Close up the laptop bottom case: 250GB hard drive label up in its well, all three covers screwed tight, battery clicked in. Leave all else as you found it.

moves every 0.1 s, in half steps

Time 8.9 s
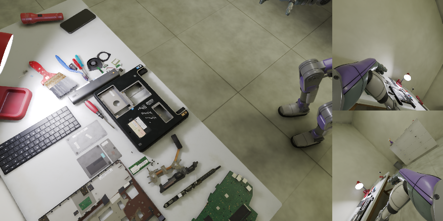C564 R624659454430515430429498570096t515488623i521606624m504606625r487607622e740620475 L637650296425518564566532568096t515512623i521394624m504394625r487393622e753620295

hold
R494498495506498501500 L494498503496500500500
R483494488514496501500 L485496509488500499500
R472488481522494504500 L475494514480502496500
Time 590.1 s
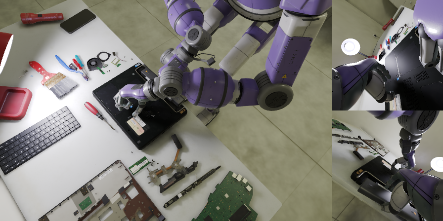C564 R515693369487599493425485436038t513519624i524572626m506574625r490543556e512643460 L481688343475591466587506452036t515479624i524428625m507428625r490460566e586641339

R506500505500508500500t506542484 L502516502
R502500502 L502514502
R502500502 L502510502
R502500500 Li500500501
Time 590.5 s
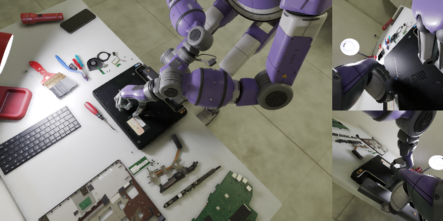C564 R515693370486599493423485438038t513519624i524572626m506573625r490543556e513643460 L481690344474590466587507452036t514479624i523428625m507428625r490460566e586641339

R502500500
hold
hold
R500500500t505534489i498484496m499484494 L502510498i501498500
R502502502t502514498i499494499m500494499 L502512498
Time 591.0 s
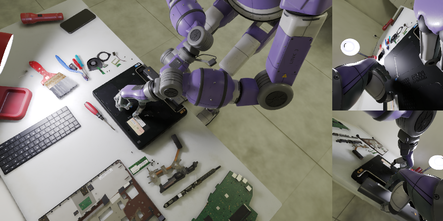C564 R516694370486599493423485438039t514519624i524572626m506573625r490543556e513644460 L480690344474590466587507452036t514479624i523429625m507428625r490460566e586641339

Rt500499500i500501500m500501500 Lt502500501
R502498502498500500500i500501500 L502514498i501498501
R507484509487496509500t500499500i500502500m500502500 L502516498
R511470515478492518500t500499500i500502500m500502500
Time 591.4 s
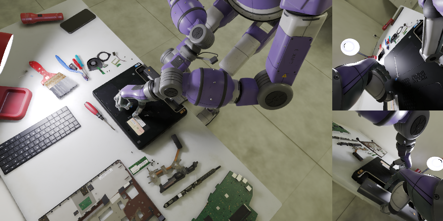C564 R516692370484598489425481437043t514517624i524574626m506575625r490543556e514643462 L480689344474590466587507452035t514479625i523429625m507428625r490460566e586641340

R502476520476494522500t500495500i500505500m500505500r500499502 L502518498i501497501
R492492523478498522500t501497500i500503500m500503500r500499505 Lt503500500
R487506525480498522500t501499500i500501500m500501500r500499505e484490522 Li502496501
R488512521484498518500t501502500m500498500r500499506
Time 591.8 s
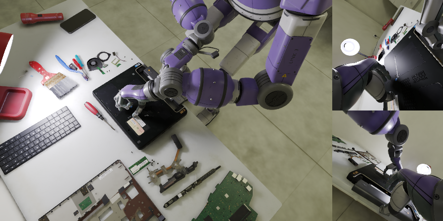C564 R515690375468590471432457440049t514514624i524578626m506579625r490542561e512640468 L480689344474590466587507452035t514479625i523429625m507428625r490460566e586641340

R487514513491500511500r500499505 Li502495501
R492512503r500499504 Lt503499500
hold
Lt504499500i501494501
R498500498
hold
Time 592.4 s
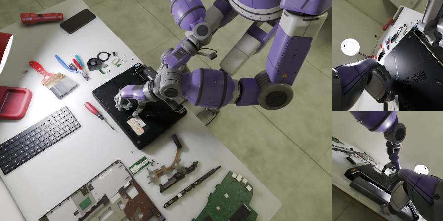C564 R513691376465588469434453442047t514515624i524577626m506577625r490541566e510640469 L480689344474590466587507452035t514479624i524429625m507428625r490460566e586641339

Rt501501500 Li502493501
hold
R498500498
R494500495 Lt504499500
R493500493 Li501493501
R493500493 Li501492501
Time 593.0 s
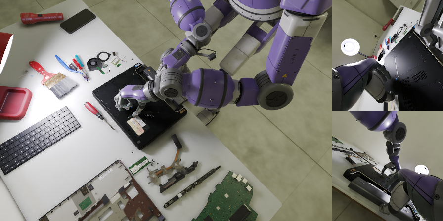C564 R513691375465588469434453442046t515516624i524577626m506577625r490541566e510640469 L480689344474590466587507452035t515479624i524429625m507428625r490460566e586641339

R491500493
R491502491t500501500 Lt505499500
R493502491
R493500493
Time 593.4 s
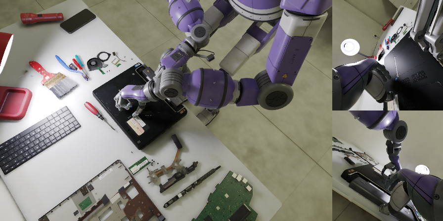C564 R511691374465588469434453442047t515515625i524577626m506577625r490541566e510640468 L480689344474590466587507451035t514479624i524429625m507428625r490460566e586641339

R491500493 Li502492501
R491500493t499502500
R491502493 Li502491501
R491502493
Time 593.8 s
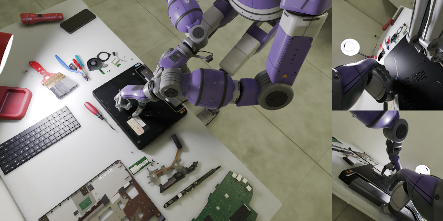C564 R510691373465588469434453442046t515516625i524577626m506577625r490541566e509641467 L480689343474590466587507451035t515478624i524428625m507428625r490460566e586641339

R491500491 L502518500500498498500t505500500
R491500491
R491500493t501504500
hold
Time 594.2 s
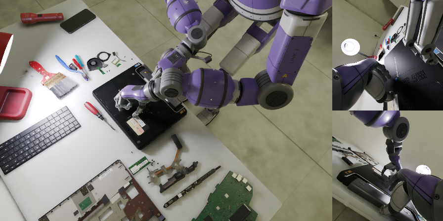C564 R508691372465588469434453442050t514513625i524577626m506577625r490541566e508641467 L480690343473590466587507452036t515478624i524427625m507428625r490460566e586641340

Rt502506499
Rt502507499
Rt502508499 Lt505501501i501494502
R498494498t502509500 L504504500t506508501i501487501m500493500
R502478500 L504478500t506516501i501481500m500488500
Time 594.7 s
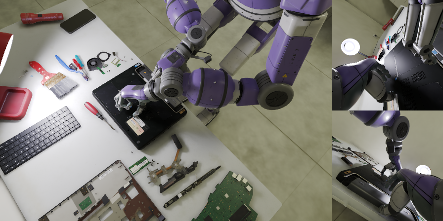C564 R508691371465588469433453442048t515515624i524577626m506577625r490541566e508641467 L481689343474590466587507452045t518481625i525418627m507424625r490460566e587641339

R505460507t501509500 L511454495504496502500t504523500i500477498m500484500
R507448515500498500500t501506499e488490521 L524436480511488511500t498514499i499493499m500489500
R500452520502492498500t499499500 L539444470517482516500t495504500i499503500
R485466525507486495500t499495500 L546458466518480520500t495498500i499507500
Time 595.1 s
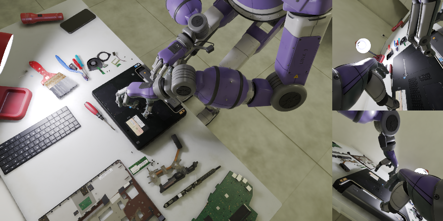C564 R509681374466589469435454440040t516522624i524577626m506577625r490541566e506639471 L485678340471591470590516459075t518498624i524406625m507411625r490460566e594639338

R475478526509482495500 L548470465520480522500
R471484525509480495500 L550474463522480522500i500502500
R472488523509480495500 L550474461520478522500
R474490523509480493500 L548474465520478522500
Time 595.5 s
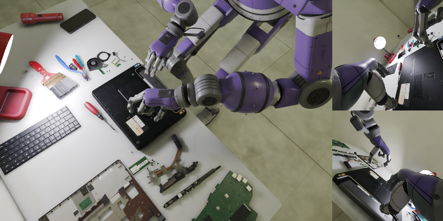C564 R503677380476592471443462427045t515517624i524577626m506577625r490541566e495632478 L496671332459589479591537480071t515496625i524411625m507410625r490460566e610634338

R471490525509480493500 L550476465520478522500
R472490523507480495500 L550476463520478522500
R472490523507480495500 L550476463520478522500
R472488523509482493500 L548476465520480522500
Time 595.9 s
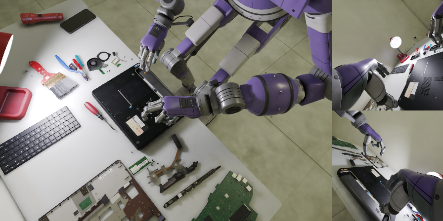C564 R497675385484595473453469417045t515517624i524577626m506577625r490541566e483622484 L507665324447584486585553501070t515496625i524411626m507410625r490460566e623628341

R476490522509484493500e448450515 L543478468518482520500
R480492518506486497500 L535482473515484516500
R485496513504490496500 L524488482511488511500
R491498505502494498500 L513494491505494507500
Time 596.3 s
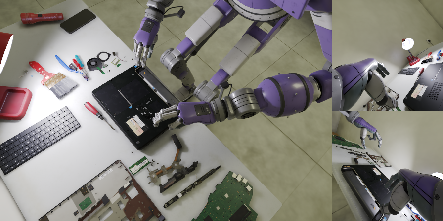C564 R494674389490597476460474412045t515517624i524577626m506577625r490541566e475613487 L513662320440579488578561515070t515496625i524411626m507410625r490460566e631622343

R498500502 L504500496502498502500
L502502498
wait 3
Rt500499500i499501500
Rt500493501i498508501m499490495
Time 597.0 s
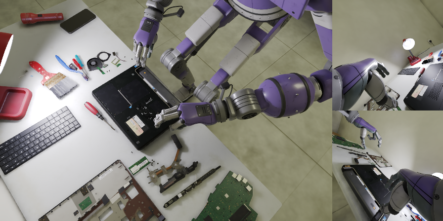C564 R494674389489597476461474412045t515517624i524578626m506577625r490541566e474613487 L513662319440579488577561515070t515496625i524411626m507410625r490460566e632622343

Rt500483502i495519501m499475480
Rt500476500i493524499m500469460
Rt500479498i494519497m501480462
Ri496509497m501492475
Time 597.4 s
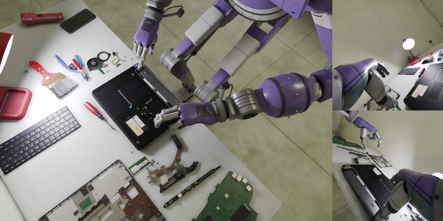C564 R494674389489597476461474412062t515497625i518600626m505547594r490541566e474613487 L513662319440579488577561515070t515496625i524411626m507410625r490460566e632622343

Ri498503499m501499489
Rm500499494
Rm500500496
Rt500499500
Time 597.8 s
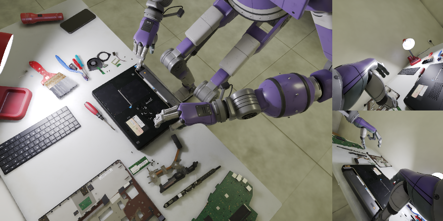C564 R494674389490597476461474412071t515488623i515605624m506544575r490541566e474613487 L513662319440579488577561515070t515496625i524411626m507410625r490460566e632622343

Rt500503501i500499500
R498500502506498501500t500510501i500494501
R496500504514494503500t500512501i500489501
R491500505523490508500t500511500i500486498
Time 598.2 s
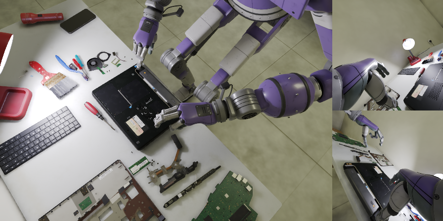C564 R493674390488598482463479409056t515499624i515596625m506544575r490541566e473613486 L513662319440579488577561515070t515496625i524411626m507410625r490460566e632622343

R489500505529488511500t500509496i500486492
R487500507533486509500t500510490i500487484
R487500509533484507500t501512483i501489485
R487500509534482505500t501509486i501490491
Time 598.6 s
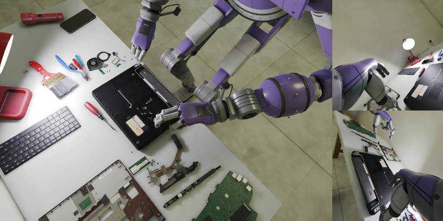C564 R490674392482598504475499403032t516513612i516577608m506544575r490541566e469614481 L513662319440579488577561515070t515496625i524411626m507410625r490460566e632622343

R487500509532478503500t501511492i502489498
R485502509530476501500t501511497i502489500
R485502509530476499500t501511499i501495500
R485500511528474497500t501509500i500495500
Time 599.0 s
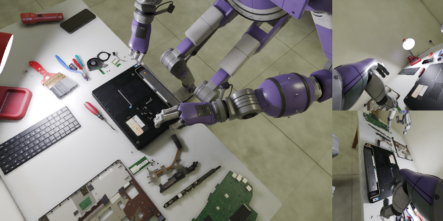C564 R487674395480595522492521403014t517526607i518567608m506544575r490541566e464613475 L513662319440579488577561515070t515496625i524411626m507410625r490460566e632622343

R483500512525472492500e468476479
R483502512521472490500t499496499i500496499m500500499e469470487
R483502512517470488500t500504497i502488495m500500497r500500498
R485502513514468485500t500501500i500499500m500499500r500500501
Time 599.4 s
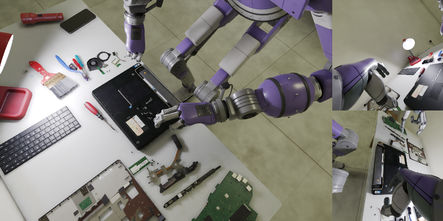C564 R483674398480593532516535408007t517529605i519558605m506544573r490541565e458607471 L513662319440579488577561515070t515496625i524411626m507410625r490460566e632622343

R482500514510468483500m500500501r500500501
R482500514506468482500t500500501
R482500516502466480500
R482500516496466480500i500501500
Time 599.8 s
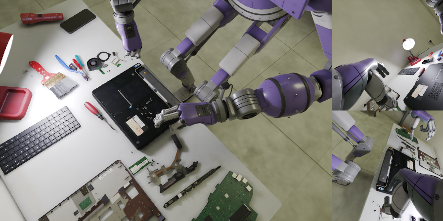C564 R480675401485594531542534416008t517530606i518563608m506544574r490541566e455601473 L513662319440579488577561515070t515496625i524411626m507410625r490460566e632622343

R482500518492468481500
R482502518488468483500
R484502518484470482500
R484500517480472482500
